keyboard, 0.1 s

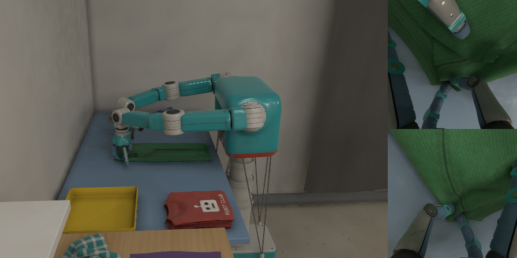R -322 772 1620, -4 100 -1, -90 -4 -43, 2, tips 0 -4 121, 97 0 107, 0 11 124, -98 0 106. L -313 772 1465, -3 100 -1, 90 4 43, 2, tips 0 4 121, 99 0 106, 0 -11 124, -98 0 106. Base. Camera 786, 2 38 92, 100 -4 0

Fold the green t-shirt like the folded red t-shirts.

R> x2 L> x2
